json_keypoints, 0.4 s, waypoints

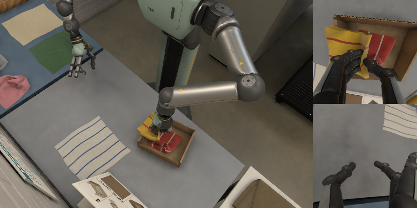R 414 -231 108, 21 54 -82, 96 3 26, 45, tips 0 -32 145, 23 101 130, 0 30 146, -23 103 129. L 437 277 96, 0 1 -100, -21 98 1, 0, tips 0 4 143, 23 -13 146, 0 -13 148, -23 -13 146. Base. Camera 903 499 1202, -44 -26 -86, -62 78 8
{"right": {"points": [388.9, -295.7, 205.7, 382.3, -231.8, 99.3, 444.8, -229.7, 116.4], "thumb": [0.0, -32.0, 145.1], "index": [23.0, 101.3, 130.4], "middle": [0.0, 30.4, 146.5], "ring": [-23.0, 102.9, 128.8]}, "left": {"points": [437.1, 276.2, 216.1, 435.4, 286.9, 96.2, 439.6, 267.3, 96.1], "thumb": [0.0, 4.1, 142.7], "index": [23.0, -12.9, 146.4], "middle": [0.0, -12.9, 148.5], "ring": [-23.0, -12.6, 146.5]}, "base": [0.0, 0.0, 0.000]}

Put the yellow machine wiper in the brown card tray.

{"right": {"points": [388.9, -295.7, 205.6, 382.3, -231.7, 99.3, 444.8, -229.6, 116.4], "thumb": [0.0, -32.6, 145.1], "index": [23.0, 103.1, 129.4], "middle": [0.0, 30.3, 146.5], "ring": [-23.0, 103.0, 128.7]}, "left": {"points": [435.4, 290.2, 178.4, 433.7, 300.1, 58.4, 437.7, 280.5, 58.4], "thumb": [0.0, -6.4, 137.0], "index": [23.0, -13.2, 146.5], "middle": [0.0, 1.9, 142.8], "ring": [-23.0, -12.4, 146.4]}}
